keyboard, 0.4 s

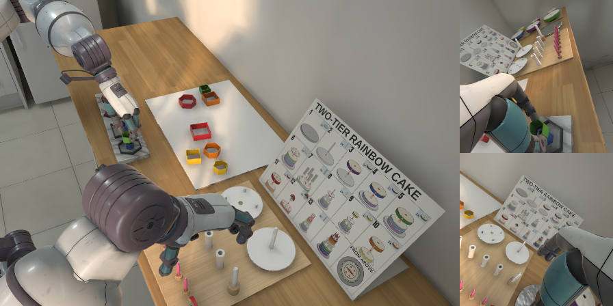R -14 583 352, 0 100 0, 84 0 54, 119, tips 21 -14 152, 30 130 154, 6 130 155. L -269 772 853, 3 100 -2, -81 4 59, 14, tips 22 -34 153, 23 -82 154, 9 -56 79. Base. Camera 1711, 4 70 71, 100 -6 0

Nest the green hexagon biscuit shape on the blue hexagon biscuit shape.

L> f5 w2 e2 x14
